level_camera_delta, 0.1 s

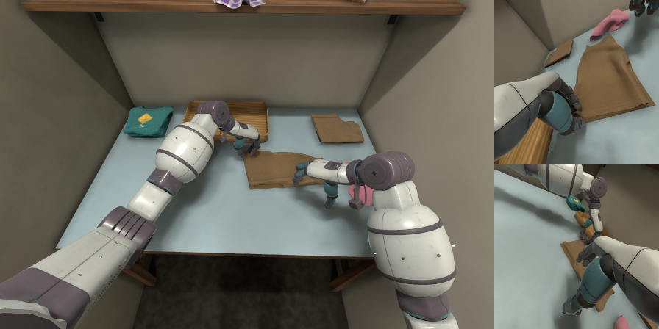R 210 609 382, -3 100 4, -68 -5 73, 100, tips 21 -2 153, 30 118 154, 6 118 154. L -1 693 626, -1 100 -1, -92 -2 -39, 19, tips 21 -38 153, 30 -78 155, 6 -78 155. Base. Camera 1529, 0 78 63, 100 0 0

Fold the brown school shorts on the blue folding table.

Rt500500500i500500500m500500500 L498500499500500500512t500508500i500492500m500492500 B500500500
